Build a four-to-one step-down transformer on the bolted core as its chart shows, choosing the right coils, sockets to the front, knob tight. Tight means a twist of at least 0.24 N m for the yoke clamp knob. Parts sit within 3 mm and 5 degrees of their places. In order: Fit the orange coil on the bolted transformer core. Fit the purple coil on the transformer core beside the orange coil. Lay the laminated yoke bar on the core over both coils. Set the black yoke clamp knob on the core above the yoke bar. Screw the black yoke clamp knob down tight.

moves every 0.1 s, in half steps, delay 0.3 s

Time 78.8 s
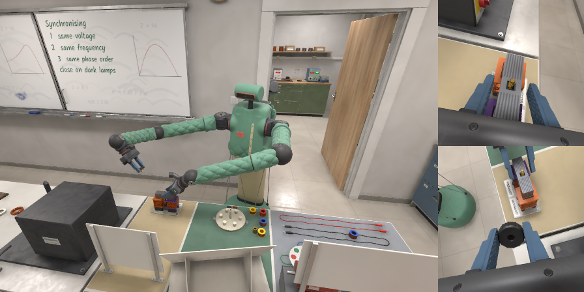C527 R384675518553584487477500403035e374664646 L419698498422561512515500599050e586633503

R568518460509500537500 L578448504500492500500
R568514460506500536500 L593468504500492500500
R568516460507500538500 L601476504500490500500e572454506
R562516463508502535500 L602482505499490498500
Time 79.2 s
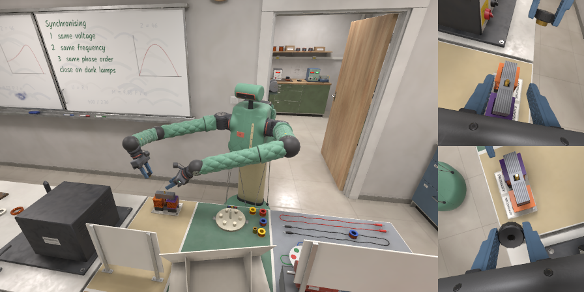C527 R398680509529595493477500403035e378661635 L429684498421561509512500599050e597620503

R556522468507500531500 L600482507499490498500
R536534481504500517500 L597484506502490499500
R515546493501500507500 L602482505502490499500
R503538500 L599484505499490498500
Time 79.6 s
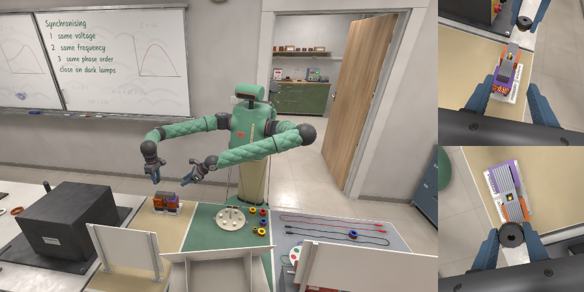C527 R411685500503600499476500403035e383657622 L451680498421561503504500600050e615604507

R503524503 L600482507499490498500e567462526
R504510502 L593484507500490497500e564474523
L586486505502492499500e559486519
L564492503500494500500e543500509
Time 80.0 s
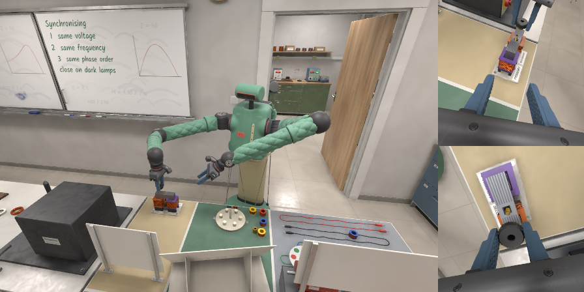C527 R413693499500600500476500403035e384660621 L470677498421561497497500600050e628593513

L538494503e524510498
L517498502e510520490
L505498503e502528483
Le499530483
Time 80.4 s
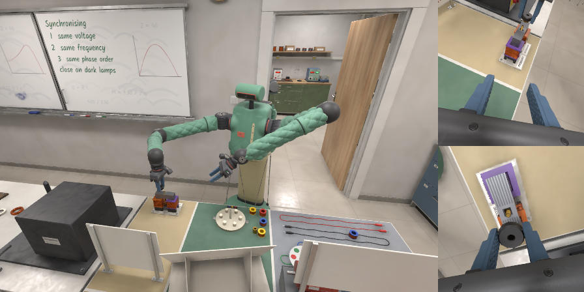C527 R413694499500600499476500403035e384661621 L487675498421561493491500600050e642582521

Le496528483
Le498528481
L503496503500498500500e498528481
R504494502 Le498530481
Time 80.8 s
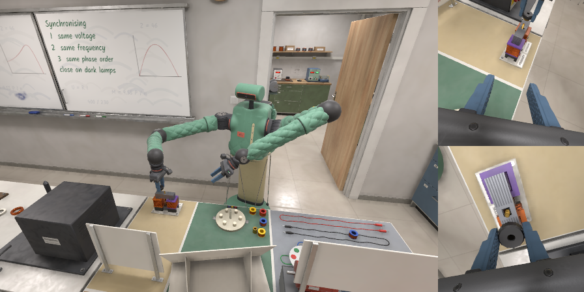C527 R413694499501600500476500403035e384661621 L488675498421561493491500600050e642582522

R506494501
R507494499
hold
hold
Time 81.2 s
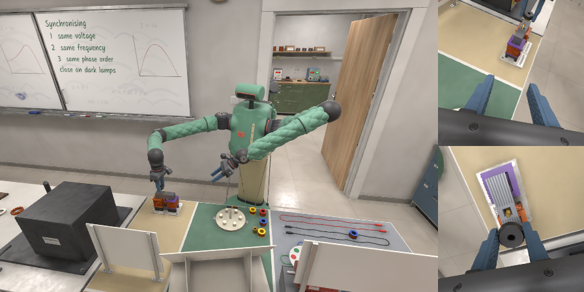C527 R413694499500600499476500403035e384661621 L488675498421561493490500600050e642582522

hold
R504496502 L501498504
R508498501501500502500
R513500500
R514500499
R514500499
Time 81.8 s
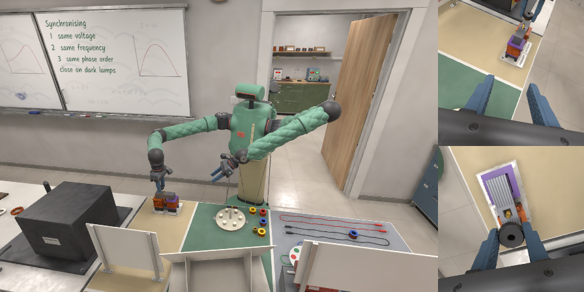C527 R413693499500600499476500403035e384661621 L488675498421561493490500600050e642582522

R513498500
R513498500
R511500501
hold
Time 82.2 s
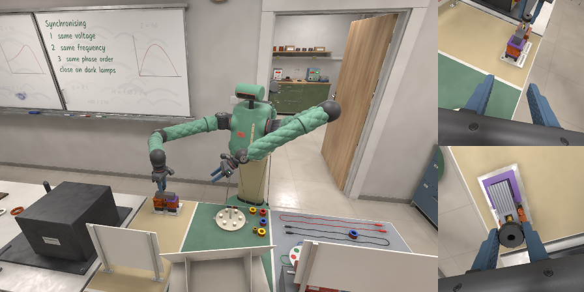C527 R416694498500600500477500403035e385661619 L487675498421561493490500600050e642582522

R503500500
R503502500
R503506500
R501508502
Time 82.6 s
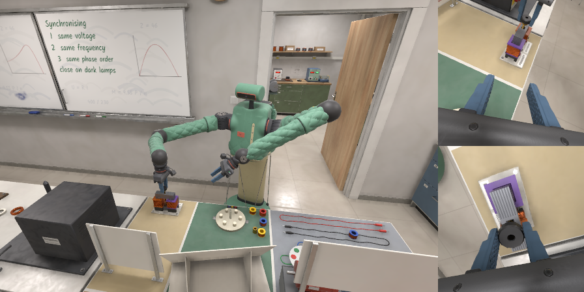C527 R418695498500600500476500403035e385661619 L488675498421561493490500600050e642582522

R500510503
R500508503
R500508503
R500508503
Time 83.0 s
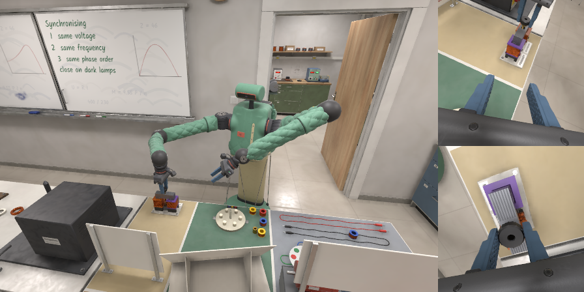C527 R418697498500600500477500403035e385663619 L488675498421561493490500600050e642582522

R500512503
hold
R500498503
hold
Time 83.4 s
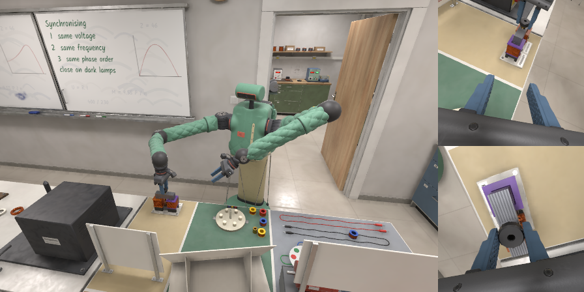C527 R418698498500600500477500403035e385663619 L488674498421561493490500600050e642582522

hold
hold
hold
hold
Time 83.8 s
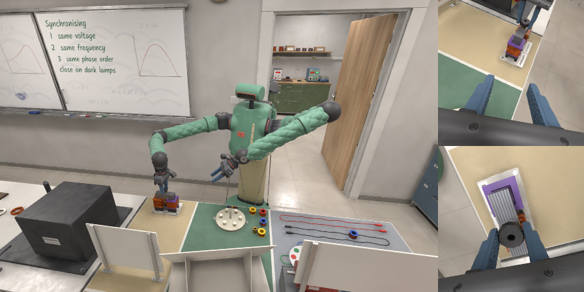C527 R418698498500600500477500403035e385663619 L488675498421561493490500600050e642582521

R500498503501518502500
R500498503501548502500
R500500503500568500500
R500500503500574500500
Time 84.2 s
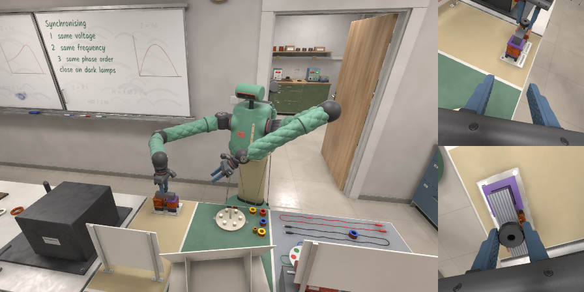C527 R418698498500600500475500403035e385663619 L488675498421561493490500600050e642582522

R498498504501574502500
R501500504500576500500
R501500504500574500500
R501500504501574502500
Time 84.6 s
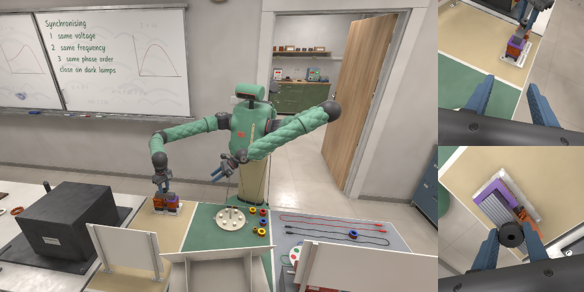C527 R418698498500600500432500427035e385664619 L488675498421561493490500600050e642582522

R501498504501576502500
R501498504500574500500
R501498504500574500500
R501498504501576502500
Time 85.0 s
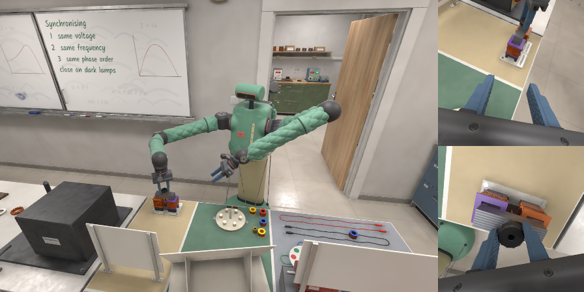C527 R418698498500600500403500475035e385665619 L488675498421561493490500600050e642581522

R502498506501576502500
R502498506500574500500
R502498506500572500500
R502498506501574502500
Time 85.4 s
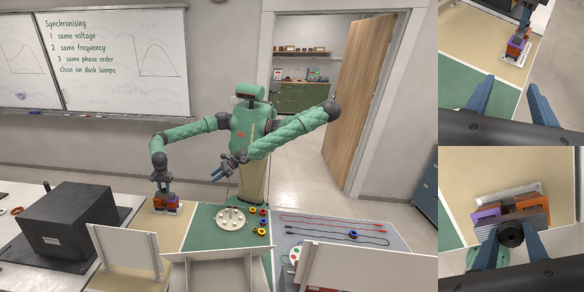C527 R418698498500600500403500524035e385666618 L488675498421561493490500600050e642581522

R504498505500576500500
R504498505500576500500
R504496505502574499500
R504496505502574499500
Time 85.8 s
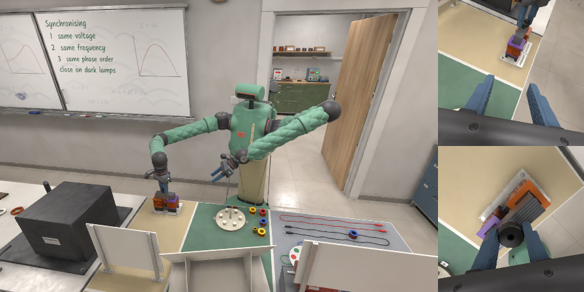C527 R417698498500600500431500572035e386668618 L488675498421561493490500600050e642581522

R504498505500574500500
R504498505500574500500
R503498503500576500500
R504498502500574500500
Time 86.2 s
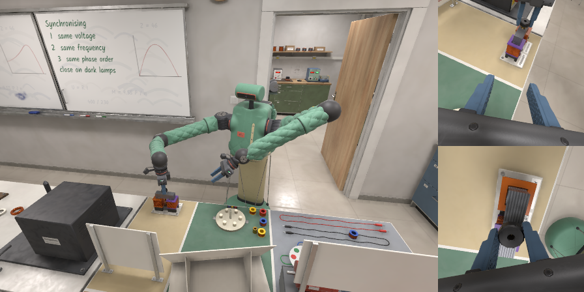C527 R417698498500600500487500599035e386670618 L487675498421561493490500600050e642581522

R504498502500574500500
R504498502500576500500
R504500502500574500500 L503498503
R504500502500556500500
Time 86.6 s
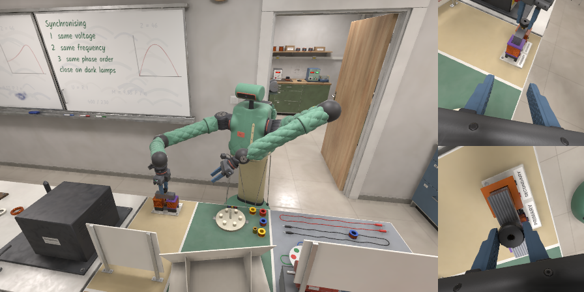C527 R417698498500600500543500590035e387672618 L488675498421561493490500600050e642581522

R504500502500526500500
hold
hold
R501496502500500500500
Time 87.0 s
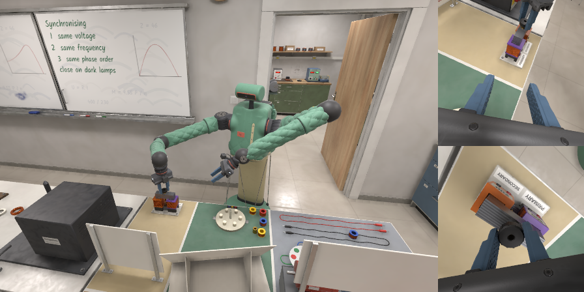C527 R417698498500600500579500561035e387673617 L488675498421561493490500600050e642582522

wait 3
R503498500500496500510
R503500500500488500500
R503500500500452500500
R503498500500412500500e499470493
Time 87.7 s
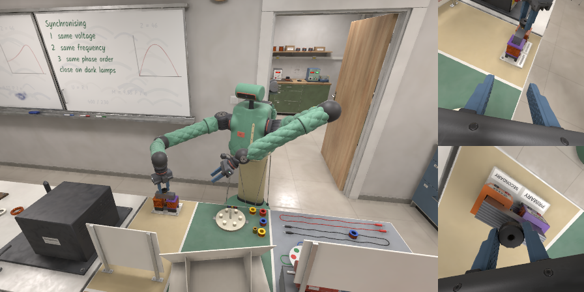C527 R417698498500600500580500560035e387673617 L488675498421561493490500600050e642582522

R504494502500398500500e496460498
R503492503500396500500
R504496502500394500500
R503498500500394500500
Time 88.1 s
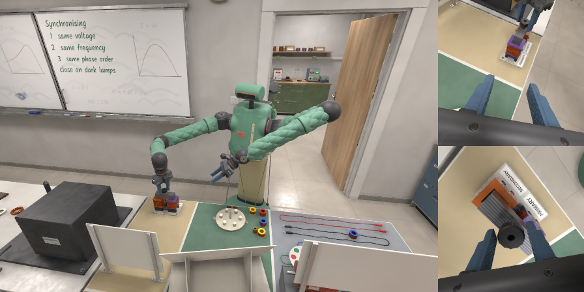C527 R417699498500600500545500589045e386668618 L488675498422562493490500600050e642581522

R503496500500392500500
R501496502500394500500
R503496503500394500500
R503496503500394500500
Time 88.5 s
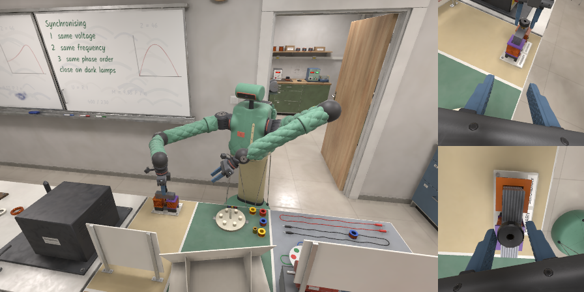C527 R418698498500600500466499594045e386666618 L488675498421561493490500600050e642581522

R503496500500394500500
R503496500500394500500
R503496500502396499500
R501496502502396499500
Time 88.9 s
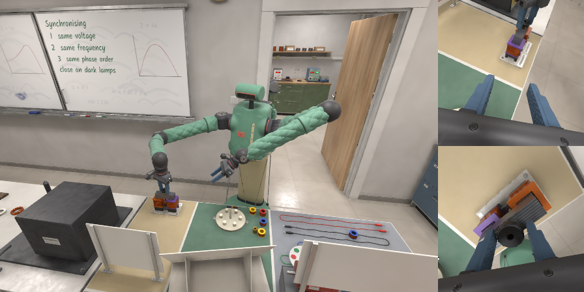C527 R418698498499600500413499550045e385665619 L488675498421561493490500600050e642581522

R501496502500394500500
R503496503500392500500
R503496503500392500500
R501496502500394500500
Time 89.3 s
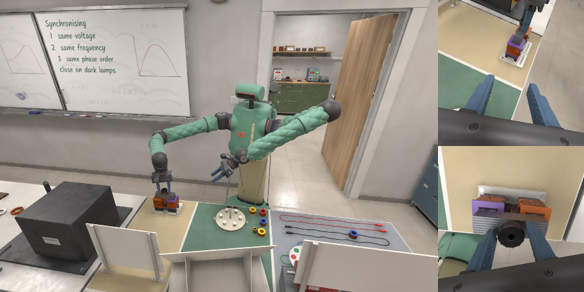C527 R418698498500600501407500463045e385663619 L488675498421561493490500600050e642581522

R501496502500394500500
R503496500502394499500
R503496500502394499500
R503496500500394500500e505492491
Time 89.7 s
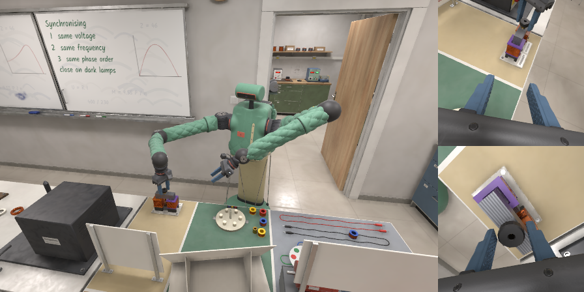C527 R418698498499600500464500407045e385662619 L488675498421561493490500600050e642581522

R503496503500396500500
R503494503500394500500
R501496502500396500500
R501496502500394500500
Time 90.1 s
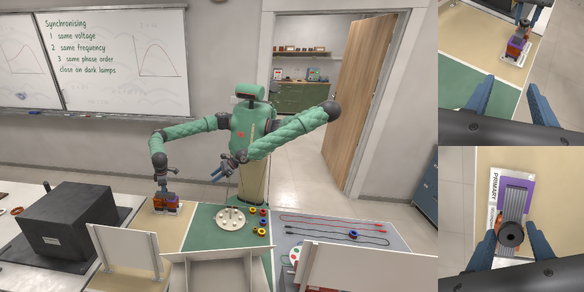C527 R418698498500600500533501405045e385660619 L488675498421561493490500600050e642581522

R501496502502396499500
R503496500500400500460
R504496502500442500460
R503496503500490500460
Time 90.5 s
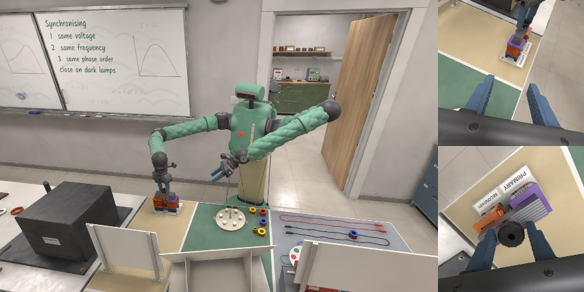C527 R418698498500600500595500468045e384659619 L488675498421561493490500600050e642581522

R501496502500544500465
R501496502500586500500
R503496500500602500500
R501496502501608502500
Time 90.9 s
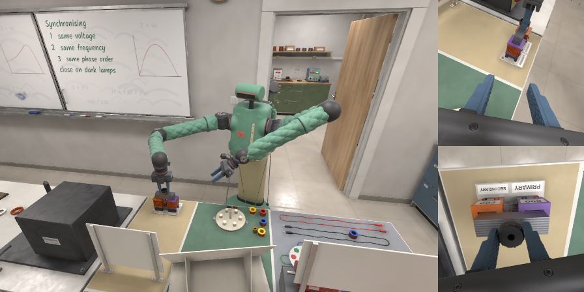C527 R418698498500600500600500496035e384659620 L488675498421561493490500600050e642581522

R501496502498608501500
R501496502498608501500
R501496502501606502500e509504485
R501496502500606500500
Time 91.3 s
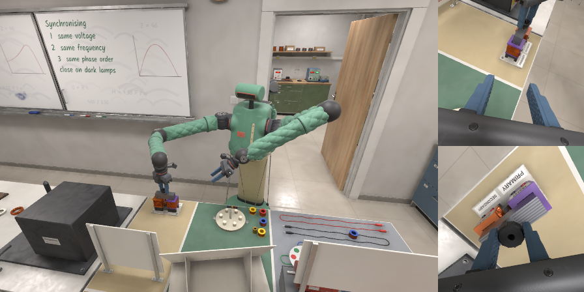C527 R418698498500600500569500428035e384661619 L488675498421561493490500600050e642581522

R501496502501606502500
R501496502501604502500
R501496502500606500500
R501496502500608500500
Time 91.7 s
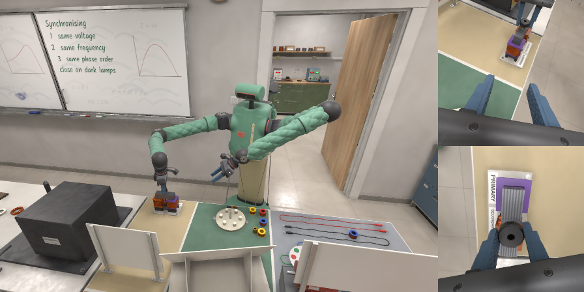C527 R418698498500600500494500400035e385661619 L488675498421561493490500600050e642582522

R503496503501606502500
R503496503501606502500
R503496503500606500500
R503496503498606501500
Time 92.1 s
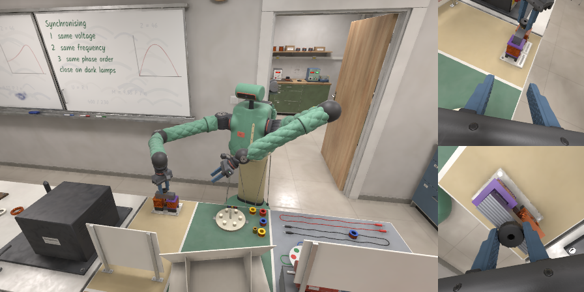C527 R418698498500600500424500435035e385663619 L488675498421561493490500600050e642582522

R503496503501606502500
R503496503500606500500e509506485
R503496503498606501500
R503496503501608502500
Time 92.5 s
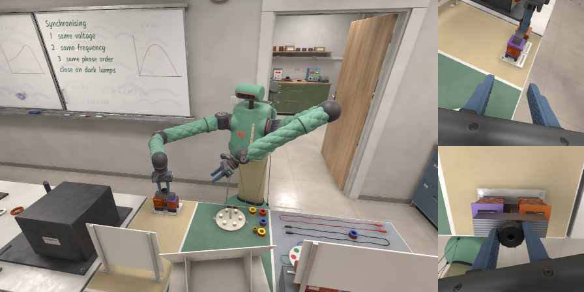C527 R418698498500600500400500500035e385664619 L488675498421561493490500600050e642581522

R503496503501606502500
R503496503500606500500
R503496503500608500500
R503496503501606502500
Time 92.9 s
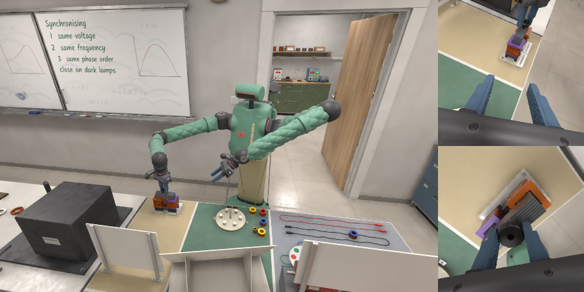C527 R418698498500600500431500572035e385665619 L488675498422562493490500600050e642581522

R504496502500608500500
R504496502500606500500
R503496503500606500500
R503496503500600500500
